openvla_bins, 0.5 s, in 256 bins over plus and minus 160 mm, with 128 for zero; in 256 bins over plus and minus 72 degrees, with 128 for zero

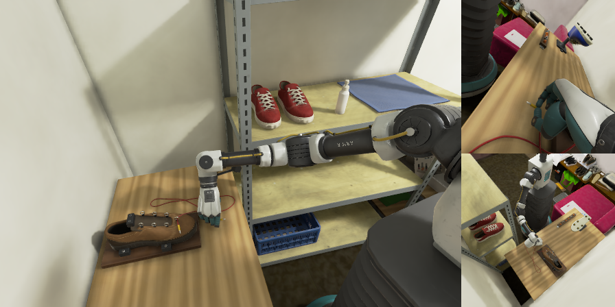R -49 245 845, 7 80 59, 5 59 -80, 0, tips 17 37 106, 19 52 108, 6 44 65, -10 41 58, -22 41 52. Base. Camera 734, -6 -78 -62

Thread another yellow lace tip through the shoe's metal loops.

104 112 126 132 142 140 0 128 128 128 128 128 128 128 128 128 128 128 128 128 128 128 128 128 128
